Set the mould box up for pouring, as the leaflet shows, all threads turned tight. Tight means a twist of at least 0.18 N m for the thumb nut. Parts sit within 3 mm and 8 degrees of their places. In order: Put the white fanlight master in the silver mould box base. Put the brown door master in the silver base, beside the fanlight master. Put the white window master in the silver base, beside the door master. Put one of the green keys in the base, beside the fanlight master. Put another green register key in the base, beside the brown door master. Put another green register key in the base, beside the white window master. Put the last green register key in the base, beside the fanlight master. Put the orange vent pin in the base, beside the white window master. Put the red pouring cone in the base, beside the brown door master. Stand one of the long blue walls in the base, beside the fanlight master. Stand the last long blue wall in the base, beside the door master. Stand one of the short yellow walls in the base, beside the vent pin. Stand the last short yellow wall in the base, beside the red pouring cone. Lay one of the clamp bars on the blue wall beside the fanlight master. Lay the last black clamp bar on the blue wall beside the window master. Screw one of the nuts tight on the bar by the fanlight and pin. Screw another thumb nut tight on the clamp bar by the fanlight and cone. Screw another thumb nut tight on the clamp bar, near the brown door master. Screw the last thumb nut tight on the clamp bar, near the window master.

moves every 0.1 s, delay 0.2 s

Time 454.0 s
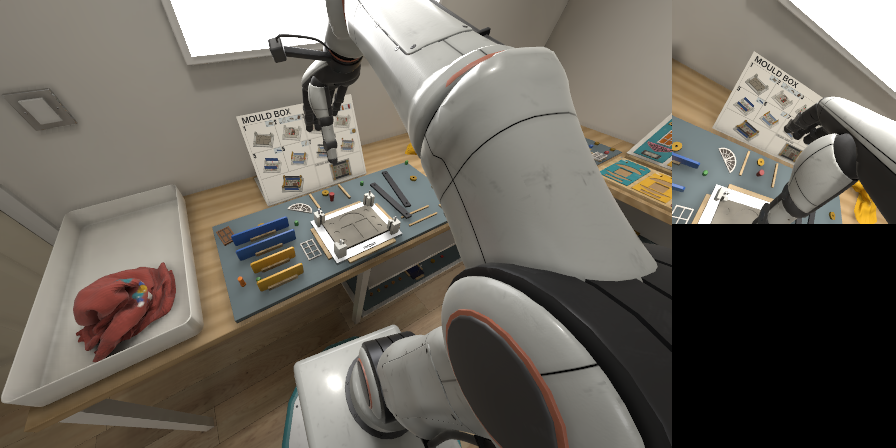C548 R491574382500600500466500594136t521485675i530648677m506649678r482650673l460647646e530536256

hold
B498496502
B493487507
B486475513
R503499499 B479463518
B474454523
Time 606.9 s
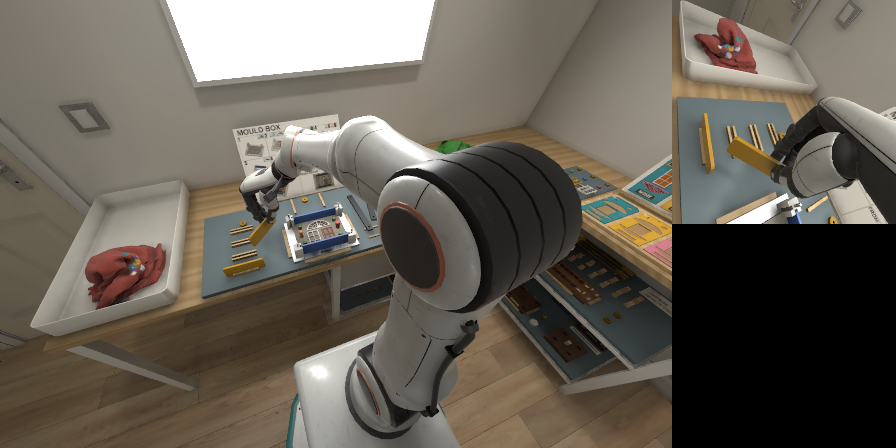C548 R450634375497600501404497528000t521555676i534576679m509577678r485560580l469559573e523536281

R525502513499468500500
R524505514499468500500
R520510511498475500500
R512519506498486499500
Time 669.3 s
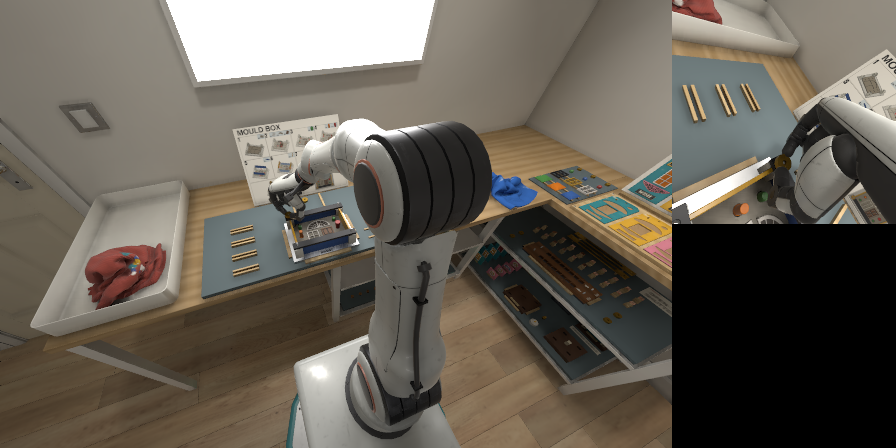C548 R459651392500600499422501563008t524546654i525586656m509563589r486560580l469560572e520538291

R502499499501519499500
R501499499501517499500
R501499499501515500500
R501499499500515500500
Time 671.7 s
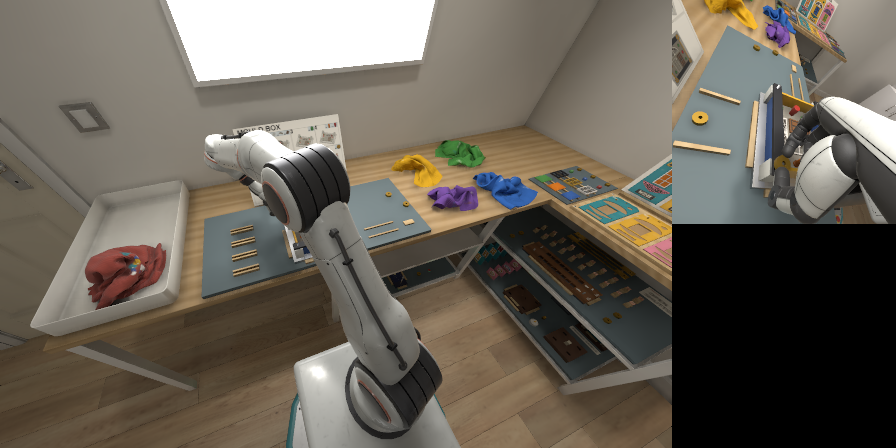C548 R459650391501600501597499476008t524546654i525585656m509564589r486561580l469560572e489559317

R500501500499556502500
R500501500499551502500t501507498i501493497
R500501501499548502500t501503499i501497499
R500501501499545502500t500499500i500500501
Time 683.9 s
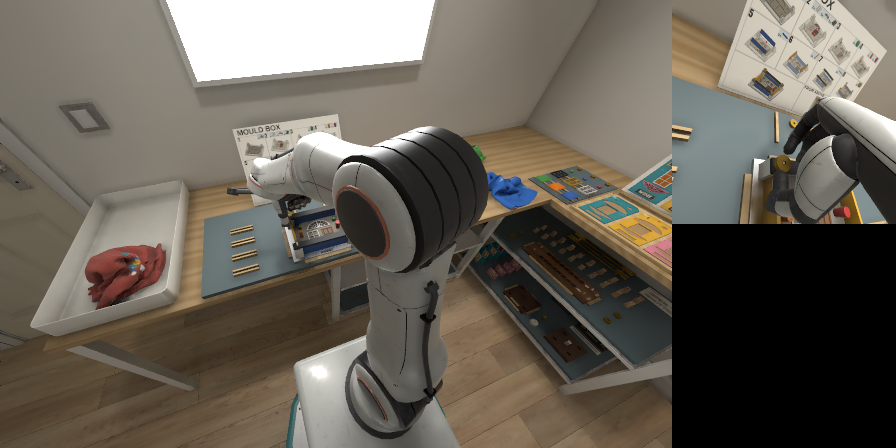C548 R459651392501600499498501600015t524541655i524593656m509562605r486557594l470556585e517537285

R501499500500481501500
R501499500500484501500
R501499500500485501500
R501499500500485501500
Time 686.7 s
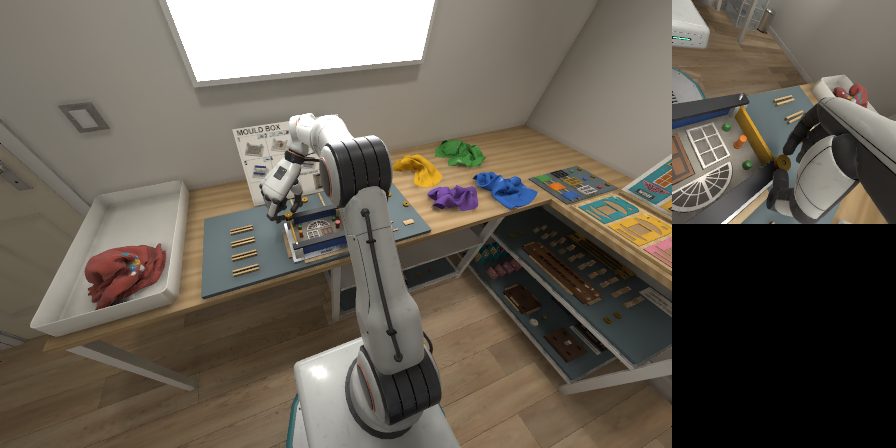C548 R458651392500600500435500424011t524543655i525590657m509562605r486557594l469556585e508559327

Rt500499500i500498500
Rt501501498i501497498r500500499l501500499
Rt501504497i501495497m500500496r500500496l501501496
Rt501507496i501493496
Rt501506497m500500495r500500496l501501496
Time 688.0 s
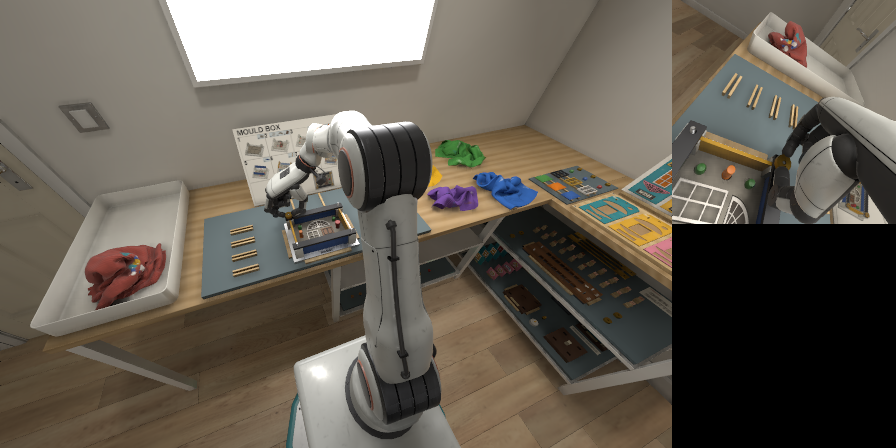C548 R459651392501600497401502512006t524546654i525586657m509562592r486558582l470558574e517544308

R502499499503534500500
R502498499503526500500m500501499r500502499
R501498499502522500500
R502499499501521500500
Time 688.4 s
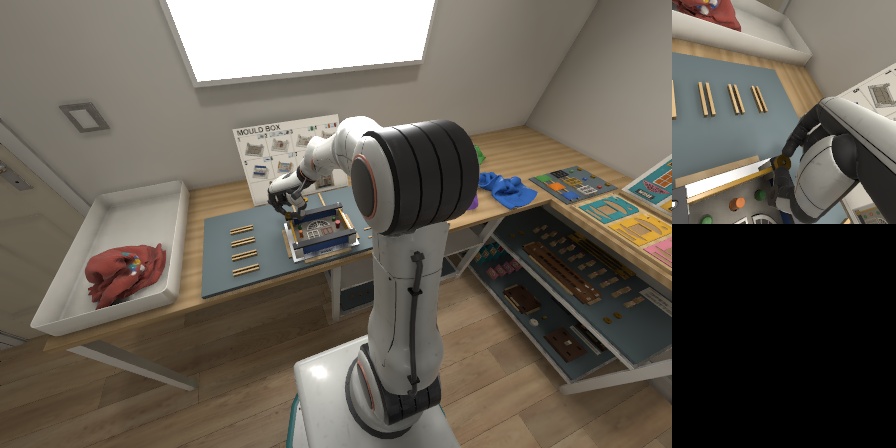C548 R459651392500600498415501553007t524546654i525586657m509563590r486560580l469559573e519539294

R502499499501521499500
R502499499501520499500
R501499499501517500500
R501499499501516500500
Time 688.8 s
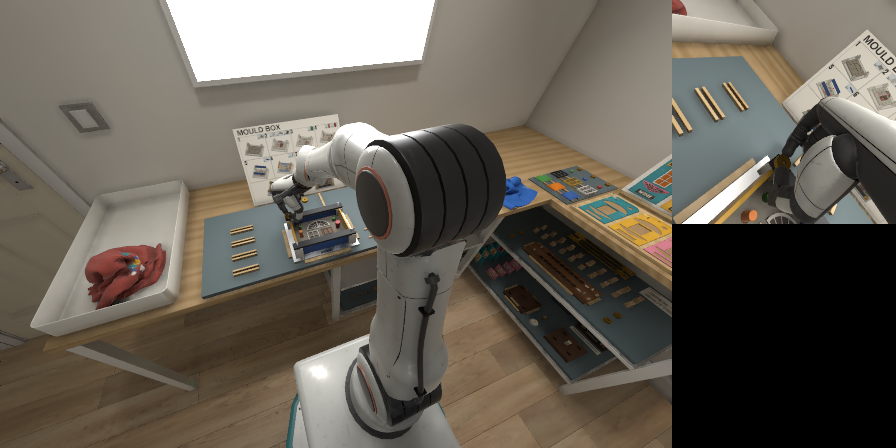C548 R460651392500600499436501577007t525546654i525586657m509564589r486560580l469559573e520537288

R501499499501515499500
R501499499501515499500
R501499499500515500500
R502499499500515500500
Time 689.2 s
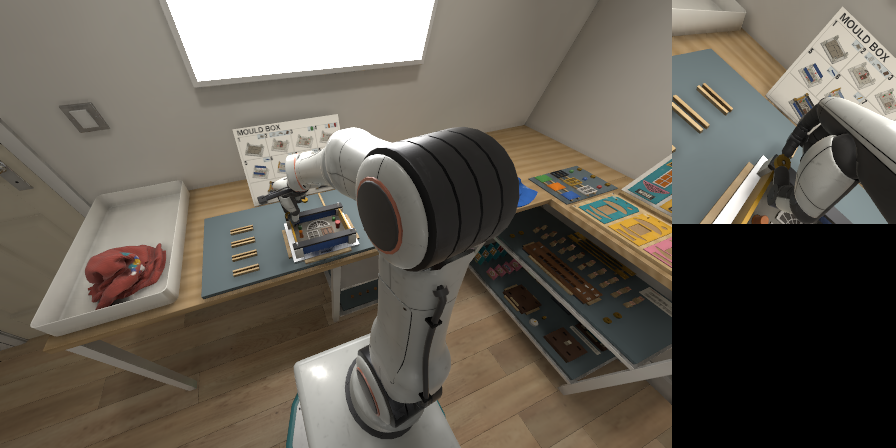C548 R459651392500600500455500589007t525546654i525586657m509564589r486560580l469559573e520536285

R501499499500515499500
R501499499501517499500
R501499499501519500500
R501499499500521500500
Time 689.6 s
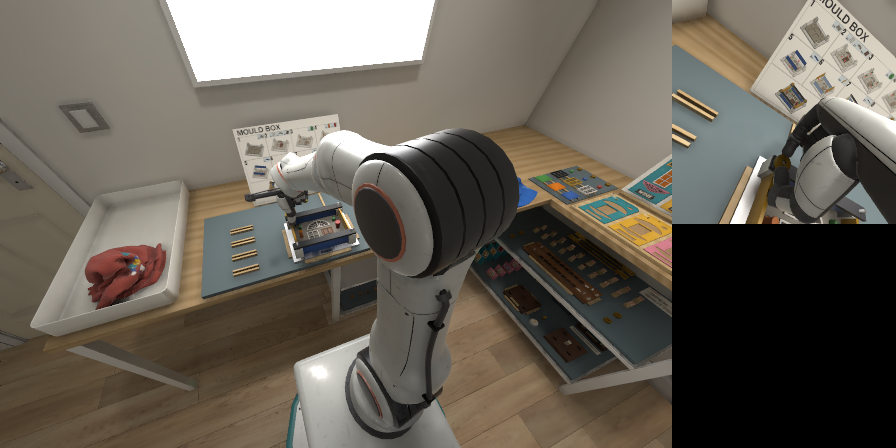C548 R459651392499600499476501597007t525546654i525586657m509564589r486560580l469559573e519536284

R502499499500522499500
R501499499501522499500
R501499499501525499500
R501500498500535500500
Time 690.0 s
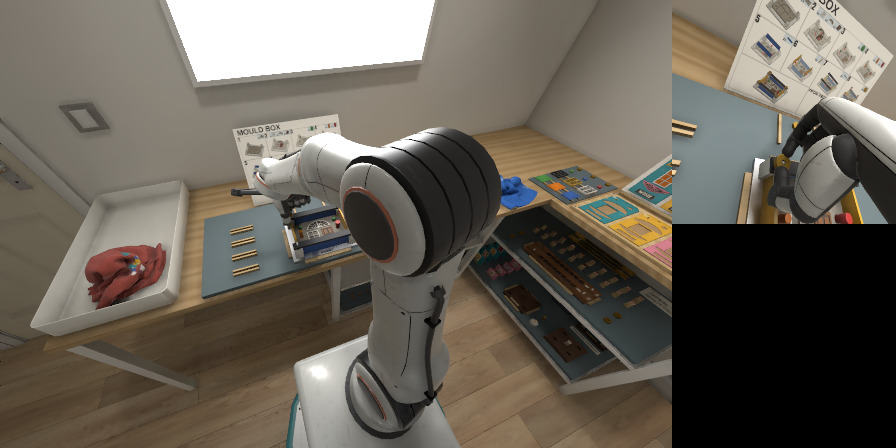C548 R459651391499600500508500600007t525546654i525586657m509564589r486560580l469559573e516537285

R501500498500544500500
R500500498499548499500
R500500498499550499500
R500500498499551499500
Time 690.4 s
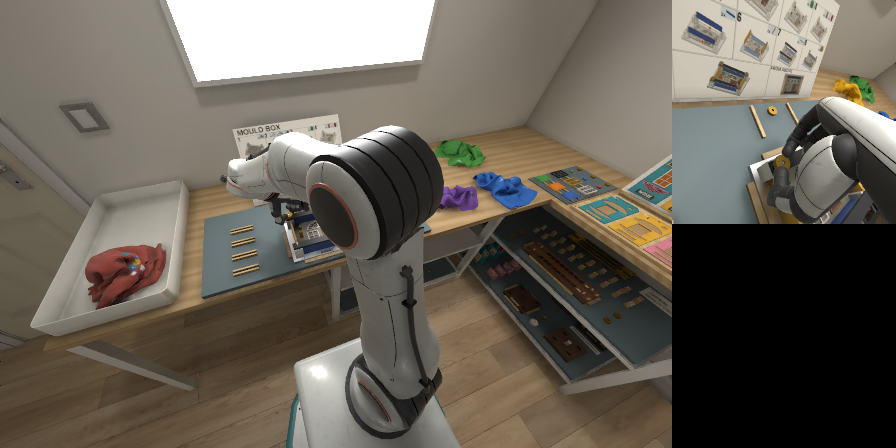C548 R460651391499600501564500577007t525546654i525585657m509564589r486560580l469559573e506541294

R500501499499551499500t500508498i501493497r499501499
R500501499499552500500
R500501499498554501500
R500502499498555501500
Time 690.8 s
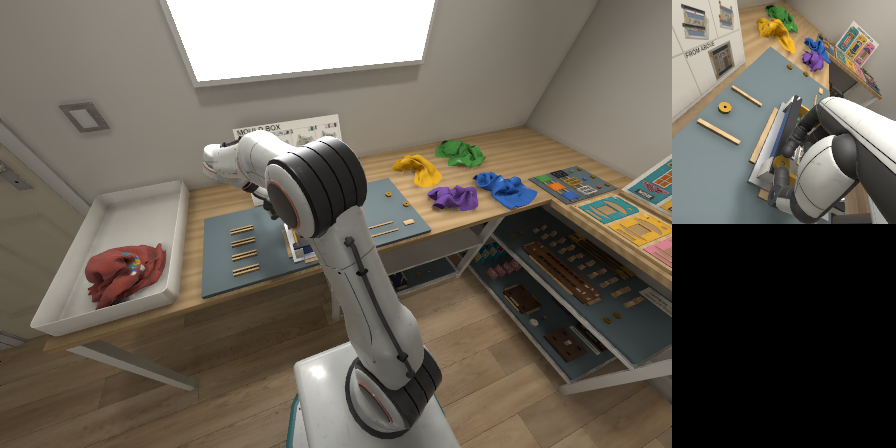C548 R459650391501600502600499510007t524546655i525585657m509564589r485561580l469559573e492552309

R499502500498557501500
R499502500499557501500
R500502501499555501500
R500502501499552502500t501506497i501494497
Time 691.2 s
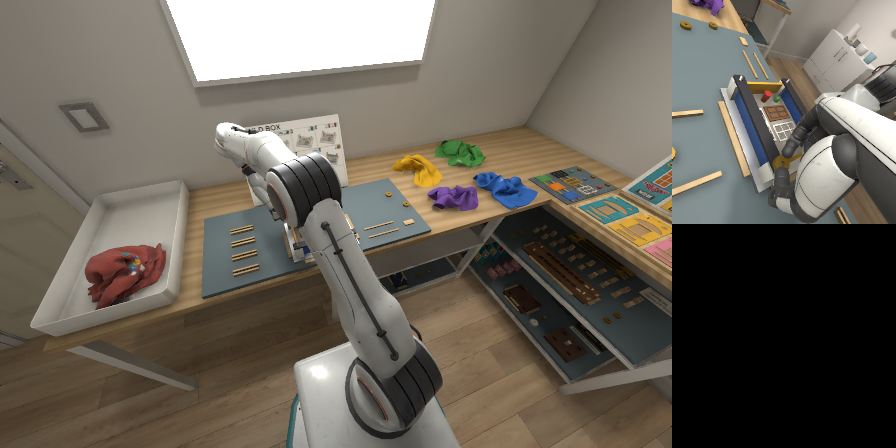C548 R459650391502600502573500432007t524546655i525585657m509564589r485561580l469559573e488567326

R501502501499547502500t500502499i500498499
R501502501499544502500t500499500i500501500l500500501
R501501501500531503500t500499500l500500501
R502501500500500503500t501498500i500503500l501500500
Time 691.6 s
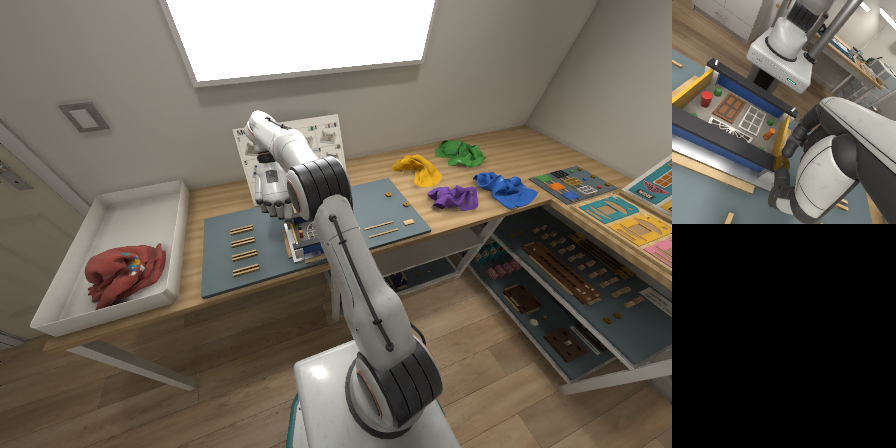C548 R458651391503600500503500400008t523545655i525585656m509564589r485561580l469559573e495571333

R502501499500471503500t501498500i500503500l501500500
R501501498500457502500t501495501i499506500m500499502r500499502l501499501
R501500498500451501500t500495501m500499508r500500505l500499502
R501499498500447500500t500497500m500497510r500498505l501496505
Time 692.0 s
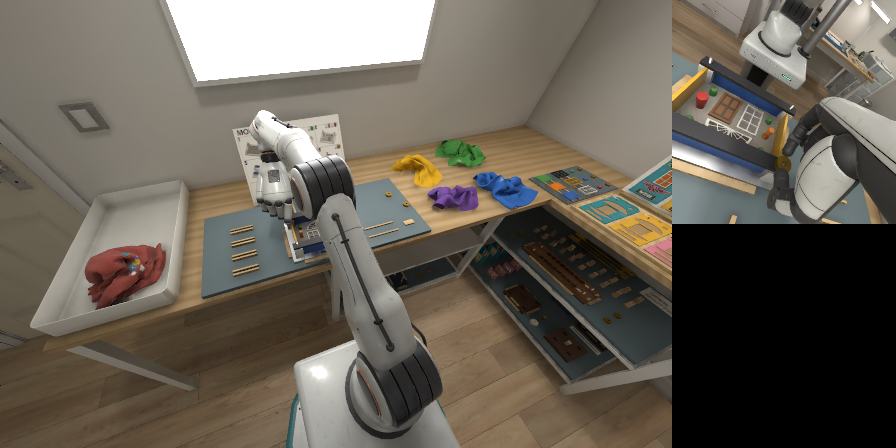C548 R459651391501600500534500406013t524542655i525589656m509563590r485561580l469559573e493571332

R502499499500444499500t500501499m500498510r501495506l501497508
R502499499500442499500m499500508r501497506
R503498499500443499500r500498505l501500505
R502498499500443500500r500500503
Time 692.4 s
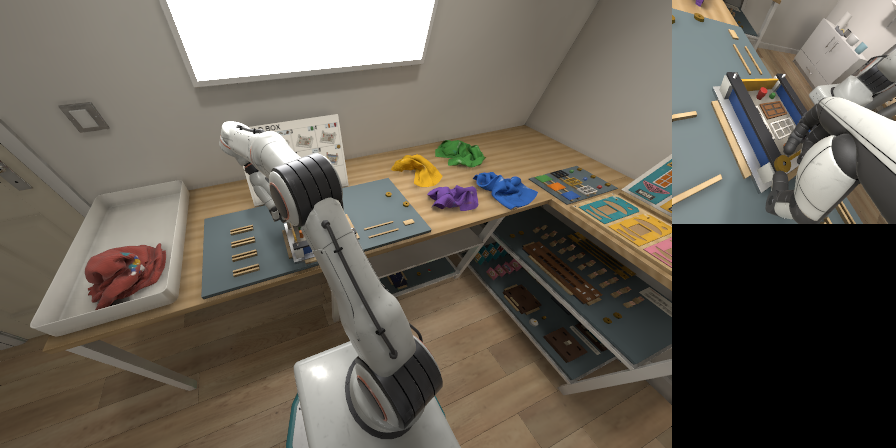C548 R459651391500600500592500460015t524540654i524592656m509561602r486556588l469555581e489562320

R502498500500444500500m500500502r500500503l501500502
R502499500500446500500
R502499500500447500500r500501502l500500501
R501498500500448500500r500501502l500500501
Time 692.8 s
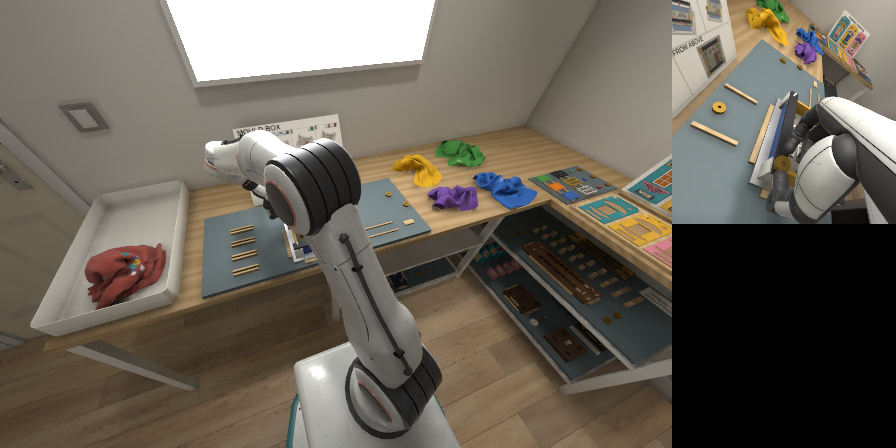C548 R460651391500600499591500541015t524541654i524593657m509561605r486556592l470555584e497548303

R501498500500449500500
R501499500501450501500m500501500
R501499500501454502500
R501498499501464502500
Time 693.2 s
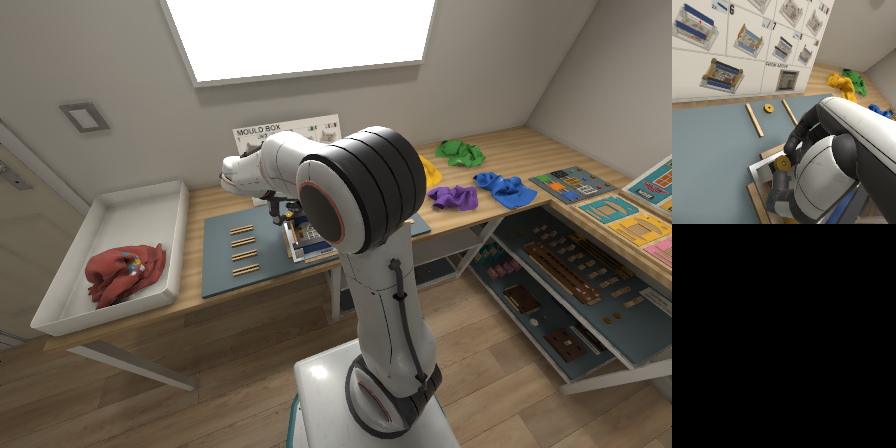C548 R460651392501600499539501592015t524541654i524593657m509561605r486557594l470555585e510539290

R501498500501473501500
R501499500500477501500
R501499500500477501500
R501499500500478501500
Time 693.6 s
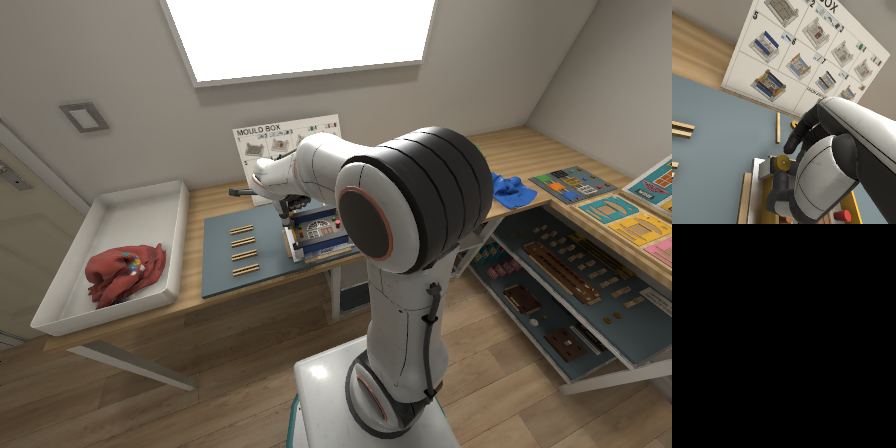C548 R459651391501600499494501600015t524541654i524593657m509562605r486557594l470555585e517537285

R501498500500481502500
R501498501500483502500
R501499501501485501500
R501499501501485501500
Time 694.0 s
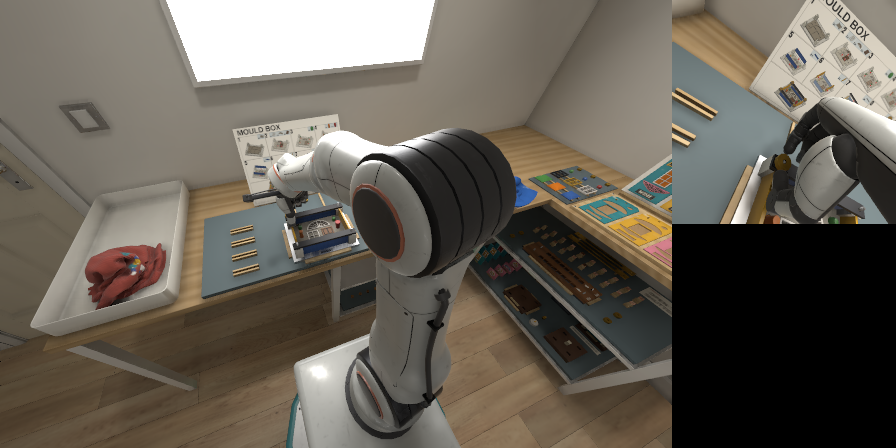C548 R459651392501600499463501593015t524541654i524593657m509562605r486557594l470555585e519536284

R501499500500485501500
R501498501500485501500
R501499501500485501500
R501499501500484501500
